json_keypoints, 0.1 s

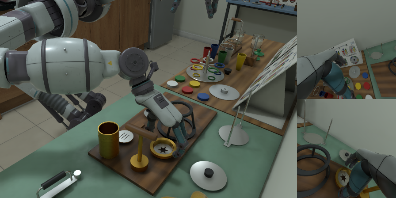R 683 -544 54, 3 -1 -100, 89 -46 3, 86, tips 21 4 154, 34 111 155, 9 111 155. L 683 -120 344, 0 0 -100, -100 0 0, 119, tips 22 14 152, 30 -130 154, 6 -130 154. Camera 740 -1087 556, -17 82 -55, 97 24 6
{"right": {"points": [680.1, -542.7, 173.6, 636.0, -519.3, 52.2, 730.6, -567.9, 55.1], "thumb": [21.1, 4.0, 153.6], "index": [34.0, 110.7, 154.8], "middle": [9.3, 110.9, 155.1]}, "left": {"points": [682.9, -120.1, 463.9, 613.4, -120.0, 343.9, 752.4, -120.0, 343.9], "thumb": [21.5, 13.6, 151.9], "index": [29.9, -129.6, 153.6], "middle": [5.8, -130.2, 154.5]}}

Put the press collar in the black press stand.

{"right": {"points": [682.9, -544.4, 165.6, 633.2, -518.0, 45.6, 733.7, -569.4, 45.7], "thumb": [21.2, 1.1, 153.5], "index": [34.0, 113.4, 154.7], "middle": [9.3, 113.9, 155.0]}, "left": {"points": [683.2, -120.1, 463.8, 613.6, -120.0, 343.8, 752.6, -120.0, 343.8]}}
